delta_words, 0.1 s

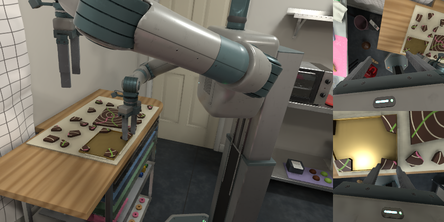R -127 602 1050, 0 100 0, 44 0 90, 60. L -265 222 707, 0 100 0, -14 0 99, 128. Base. Camera 634, 4 40 92, 100 -10 0

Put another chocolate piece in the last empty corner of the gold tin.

R down 1 open 15 B500500500
